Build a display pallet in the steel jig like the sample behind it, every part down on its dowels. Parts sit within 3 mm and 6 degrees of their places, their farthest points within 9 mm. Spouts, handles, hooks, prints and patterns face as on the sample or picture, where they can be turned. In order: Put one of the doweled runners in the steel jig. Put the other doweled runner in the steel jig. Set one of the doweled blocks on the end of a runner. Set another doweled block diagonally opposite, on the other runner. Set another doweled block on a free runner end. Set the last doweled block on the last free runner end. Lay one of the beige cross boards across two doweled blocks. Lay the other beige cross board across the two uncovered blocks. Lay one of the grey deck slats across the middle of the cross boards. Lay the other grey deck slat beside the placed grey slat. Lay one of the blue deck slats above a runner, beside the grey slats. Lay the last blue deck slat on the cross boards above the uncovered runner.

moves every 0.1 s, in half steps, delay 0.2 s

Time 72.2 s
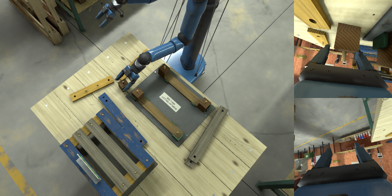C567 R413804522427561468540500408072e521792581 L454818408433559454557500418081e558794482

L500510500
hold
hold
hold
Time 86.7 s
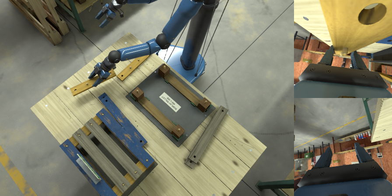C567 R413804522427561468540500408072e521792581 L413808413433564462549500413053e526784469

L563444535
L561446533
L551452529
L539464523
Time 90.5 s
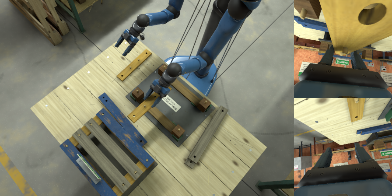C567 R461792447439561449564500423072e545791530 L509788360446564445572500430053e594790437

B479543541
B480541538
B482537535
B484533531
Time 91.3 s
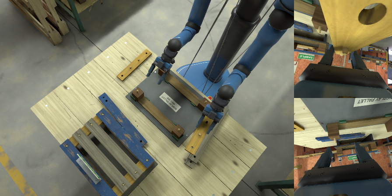C567 R508792403450561438578500437072e572791502 L573788327458564435584500446053e638790420

B497507506
hold
hold
hold
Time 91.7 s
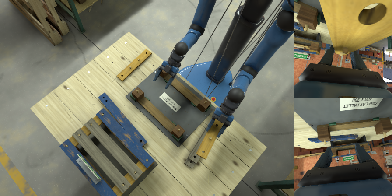C567 R516792397452561437580500440072e578791498 L583788323460564434586500449053e648790418

hold
hold
hold
R496502508 L496500508500502500500
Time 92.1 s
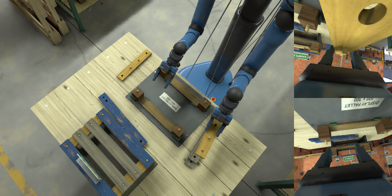C567 R515792398452561436580500440072e577791498 L582788324461564434586500449053e647790418

R488506518 L488502520500504500500
R473512537500502500500 L473506537500508500500
R461520557502504498500 L461510555500514500500
R452524573 L452512571500518500500
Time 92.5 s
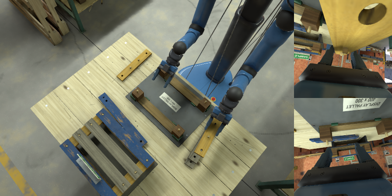C567 R513793400452561437580500440072e578792499 L581788326459564435585500447053e648790419

R446528581502504498500 L446514581500518502500
R442528585 L446520581500518502500
R442530585502504500500 L450524573500518500500
R442532585502504500500 L463528555500514500500
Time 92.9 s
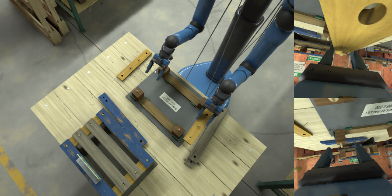C567 R502799416451562439578499438072e579793506 L570792342451564440577500437053e649792425

R442532585504504498500 L475530535500510500500
R444534583504506498500 L488520518
R444534581 L498510506
R446538579502504500500 L502504500
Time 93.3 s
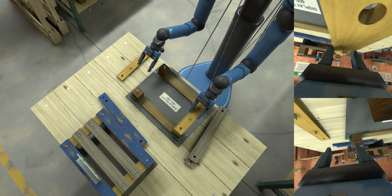C567 R489805435451564441577500436072e581794512 L562798353446564445571500430053e651793430

R450540573502504498500
R463538555
R475534535502502500500
R488522518
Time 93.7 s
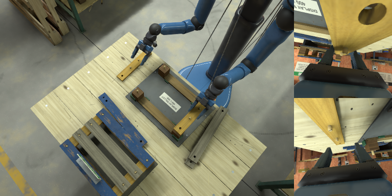C567 R478814451450565443575500434072e581794513 L562799353446564445571500430053e652793431

R498512506
R500504500500502500500
hold
hold
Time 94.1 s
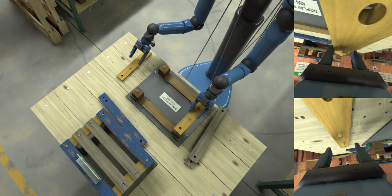C567 R476819455449565444574500433072e580794514 L562799353446564445571500430053e652793431

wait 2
R498504498 L498504500
R494510494 L498508500
R490520490 L498514502
R490530490 L500520502
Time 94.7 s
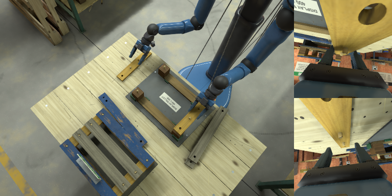C567 R476819455449565444574500433072e580794514 L562799353446564445571500430053e652793431

R494532494 L500522500
R498528500 L500524500
R500518502 L500524500
R500508500 L502526500
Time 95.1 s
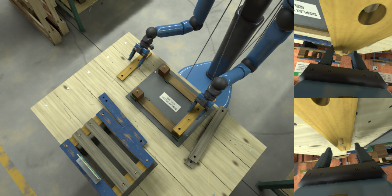C567 R474826453449565444574500433072e579793513 L562803353446563445571500430053e653793432

R500504500 L500526500502500500500
L502530500504500498500
L502534500
L502536500506500494500
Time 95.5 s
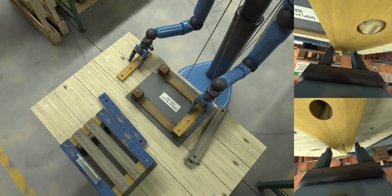C567 R474827453449565444574500433072e579793513 L562806353445563445571500430053e654793432

hold
L500530500
R498500496 L500522500502500498500
L500516500
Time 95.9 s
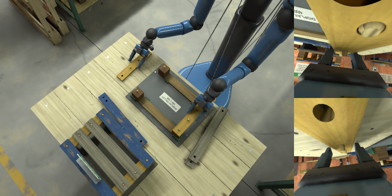C567 R474827453449565444574500433072e579793513 L562807353446564446571500430053e653793432

L500512500502500500500
L500508500500500500500
hold
hold
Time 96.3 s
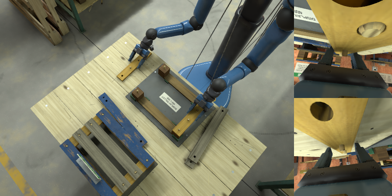C567 R474828453449565444574500433072e579794513 L562807353446564445571500430053e654793432

hold
hold
hold
R498502498
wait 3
L500518500502500498500
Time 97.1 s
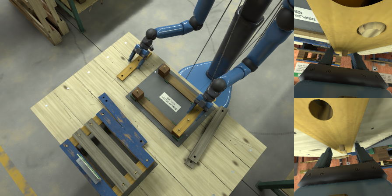C567 R474828453449565444574500433072e578793513 L562807353446564445571500430053e654793432

L500528500
L500538500504500496500
L500546500506500494500
L500550500
L500552500
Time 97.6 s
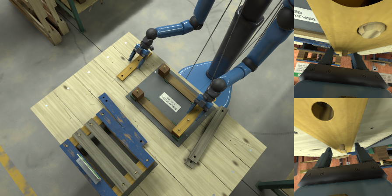C567 R474827453449565444574500433072e578793513 L562807353446564445571500430053e653793432

hold
hold
hold
L500550500
hold
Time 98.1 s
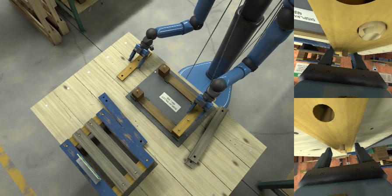C567 R474827453449565444574500433072e578793513 L562808353446564445571499430053e653793432

hold
L500536500
L500524500504500498500
L500512500502500500500
L500502500500500502500
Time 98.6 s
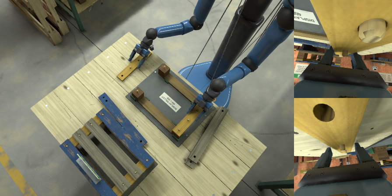C567 R474827453449565444574500433072e578794513 L562808353447564445571498430053e653793432

L500500500
hold
hold
hold
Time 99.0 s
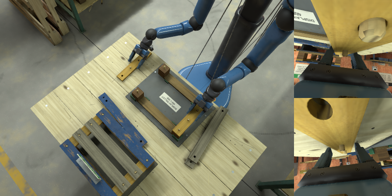C567 R473828453449565444574500433072e578794513 L562808353447564445571499430053e654793432

hold
L500500500500500502519
hold
hold
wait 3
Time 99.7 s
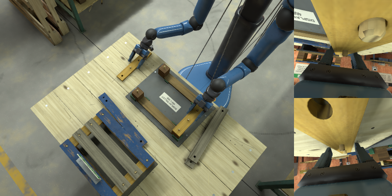C567 R473828453449565444574500433072e578793513 L562808353447564445571499430057e654793432

hold
hold
L502496500
L500488500
L500480500
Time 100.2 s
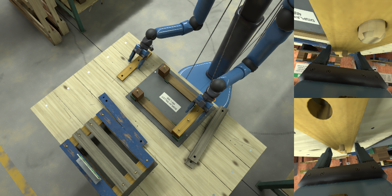C567 R473828453449565444574500433072e578793513 L562808353446564445571499430072e654793432

L500472500
L500470500
L500476500
L500484500
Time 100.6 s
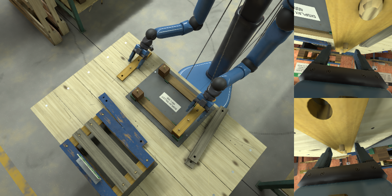C567 R473828453449565444574500433072e578793513 L562803353446564445571499430072e653793432

hold
hold
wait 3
L498500502
hold
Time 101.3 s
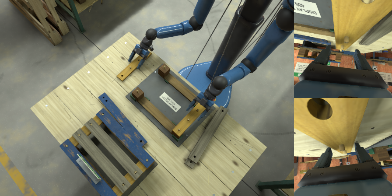C567 R473828453449565444574500433072e578793513 L562800353446564445571499430072e652793431

L500500500
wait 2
L506500506500500500460
L512498514500500500460
L525494527500500500460
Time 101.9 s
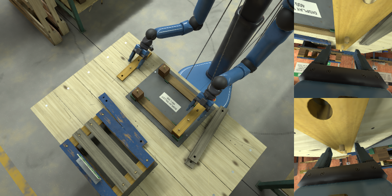C567 R473828453449565444574500433072e578793513 L562801353446564445571499430072e652793431

L539492539
L553492553500500500468
L559490559
L559494559502498500500
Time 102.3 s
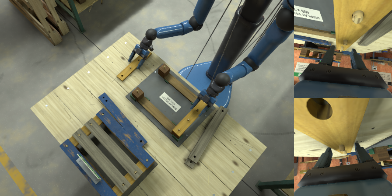C567 R473828453449565444574500433072e578793513 L567800359446564445571499430044e657794435

L553500555
L537510539
L522520522
L510520510
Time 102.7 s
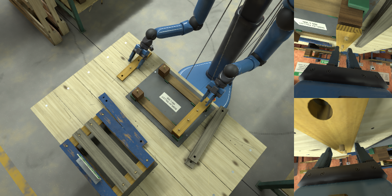C567 R474828453449565444574500433072e578793513 L581799373447564445572500430026e673793446

L502512502
L500512500
L500514500
L500514500502500500500
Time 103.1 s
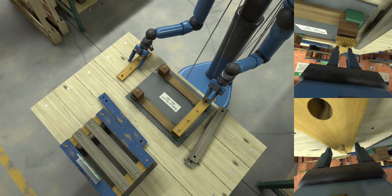C567 R473828453449565444574500433072e578793513 L583802374447564445572500430026e676793448

L502516500
L502520500502500496500
hold
L500522498504500496500
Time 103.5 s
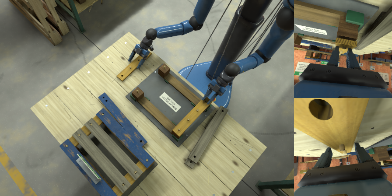C567 R474828453449565444574500433072e578793513 L582803375446564445572501430026e677793448

hold
hold
hold
L502532500
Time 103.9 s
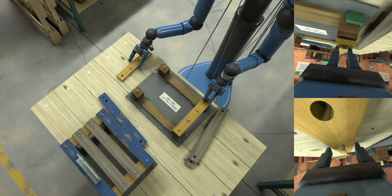C567 R474828453449565444574500433072e578793513 L582803375446563445572500430026e677793448

L502540500506500494500
L504546500508500492500
L502546498508500492500
hold
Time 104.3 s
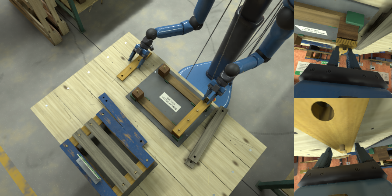C567 R474827453449565444574500433072e578793513 L582805375446563445572500430026e677793449

hold
L502530498506500494500
L502520496
L500508496504500496500
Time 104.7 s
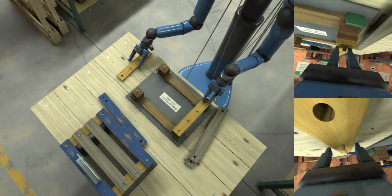C567 R474828453449565444574500433072e578793513 L583805375446563445572500430026e677793449

L500498498502500498500
hold
L500496500
hold
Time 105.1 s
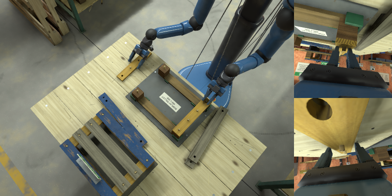C567 R473828452449565444574500433072e578794513 L583805375446564445572500430026e677793449

hold
hold
hold
R500500500500500500460 L500502500500500500540
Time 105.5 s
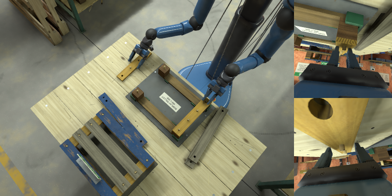C567 R473828453449565444574500433072e578794513 L583804375447565445572500430026e677793448

R500500500500500500460 L500500500500500500540
R500500500500500500460 L502500500500500500540
L502500500500500500540
R500500500500500500460 L500500500500500500540
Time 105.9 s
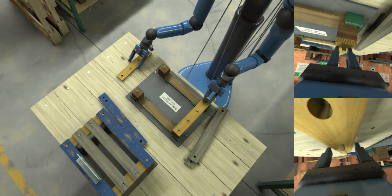C567 R473828453449565444574500433068e578793513 L583804375447565445572500430026e677793448

R500500500500500500460 L500500500500500500532
R500500500500500500490
R500500500500500500490
R500500500500500500490
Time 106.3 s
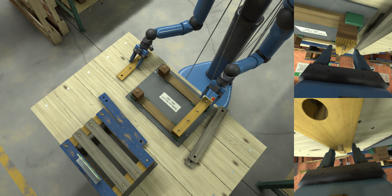C567 R473828453449565444574500433053e578793513 L583804375447565445572500430067e677793449

hold
R500496500 L500496500
R500488500 L500488500
R500468500 L500472494
R502446498 L502454482500498500500
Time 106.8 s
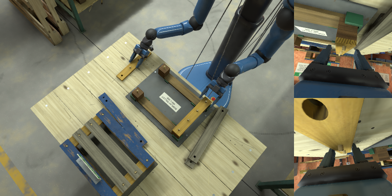C567 R473827453449565444574500433053e578793513 L583804374447565445572500430072e676793448

R508428490 L507458458500494500500
R516416478 L514480430500492500500
R527418463 L516502410500490500500
R537432447500502500500 L518516404500488500500
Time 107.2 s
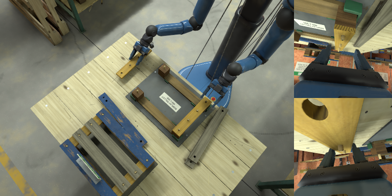C567 R474817452449565444574500433053e578793512 L583796370448564444573500432072e672794446

R545446437 L518524404500488500500
R552458429498502500500 L518526406500490498500
R556470425498502500500 L516536416500490498500
R556478423500502500500 L511556436500492500500
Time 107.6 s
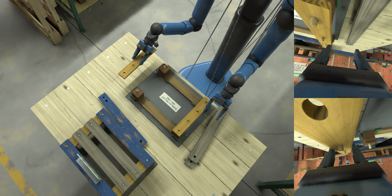C567 R483801439448566445573500432053e577793509 L587800347453565440579500438072e661794437

R556484425500502500500 L507562458
R556490427 L504556480500498500500
R547498439498502500500 L502542496500498500500
R535508455 L502522502
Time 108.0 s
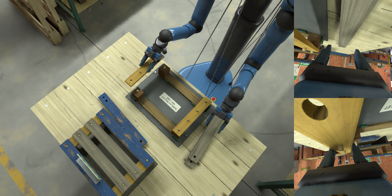C567 R494797424447566446571500430053e577793506 L589810335456565439581500442072e660794434

R521512472500500500500 L500508502
R508510490 L500502502
R502506498
R500502502
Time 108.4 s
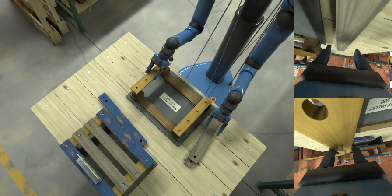C567 R502798414446565447571500429053e578792503 L590816334456565438582500442072e660794434

hold
hold
hold
hold
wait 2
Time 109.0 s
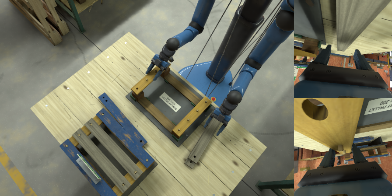C567 R502799414447565446571500429053e578792503 L589816334456565438582500442072e660794435

hold
R502502500 L498504496
R502506500 L494510492
R502514500 L492520490
R502518500 L492530490
R500520500 L496530492
R500524502 L498526496
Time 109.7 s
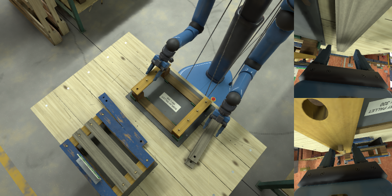C567 R502801414447565446571500429053e579793504 L588819332456565438582500442072e659794433

R500528502502500500500 L500518500
R500528502 L500508502
R500528502502500498500 L500502502
R498532500504500496500
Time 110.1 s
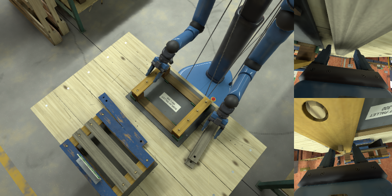C567 R502805413446565446571500429053e579793505 L588824332456565438582500442072e659794433

R498528498
R500520500504500496500
R500520502
hold
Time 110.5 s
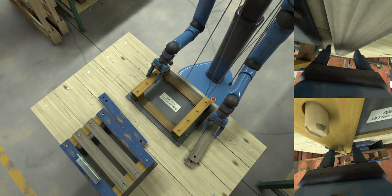C567 R502808413446565446571500429053e580793506 L588824332456565438582500442072e659794433

R500514502504500498500
R500506502502500498500
R500502502 L498500498
R500500502502500500500
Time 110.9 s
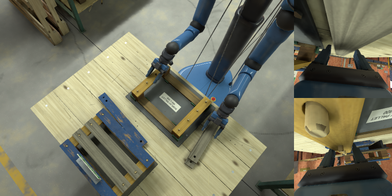C567 R502808413446565446571500429053e580793506 L588824332456565438582500442072e659794433

R500498500
hold
hold
R500498502500500500516 L500500500500500500460
L500500500500500500460
